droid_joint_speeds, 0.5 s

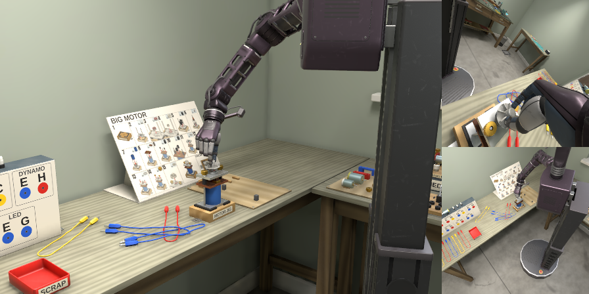R joints 69 59 -122 78 -30 36 67, 388 -277 174, 0 0 -100, 9 100 0, 10, tips 13 23 104, 13 55 105, 5 37 62, -8 34 55, -18 33 50. Torso joints 926. Base. Camera 66 1108 599, 20 -94 -26, -98 -21 0

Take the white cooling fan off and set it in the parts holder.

[-0.02, -0.01, 0.01, -0.02, 0.01, 0.00, -0.02, 1.00, 0.005, 0.043, -0.016, 0.008, -0.045, -0.017, 0.001, 0.000, -0.003, 0.000, 0.000, -0.004, 0.002, 0.000, -0.004, 0.000, 0.000, 0.000, 0.000]
